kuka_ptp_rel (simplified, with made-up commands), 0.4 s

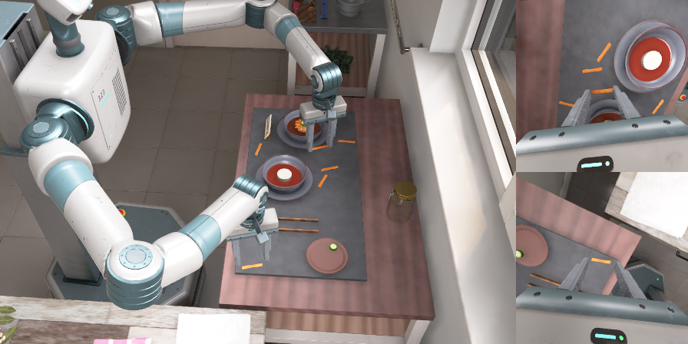R joints 95 50 -107 116 -94 77 -44, 538 -267 68, 0 0 -100, -94 -33 0, 64. L joints 90 29 -98 84 90 -82 -11, 686 163 77, 0 0 -100, -91 -42 0, 54. Torso joints 593. Base. Camera 677 -1031 1255, -10 66 -74, 99 14 -1

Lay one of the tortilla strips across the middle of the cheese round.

R: PTP_REL {A1 -0.22, A2 -0.05, A3 -0.11, A4 -0.09, A5 -0.23, A6 -0.19, A7 0.02}
L: PTP_REL {A1 1.25, A2 -0.74, A3 -0.12, A4 4.50, A5 0.54, A6 -0.62, A7 20.84}
L: GRIP(52.8)
SET_torso({t1 2.4})
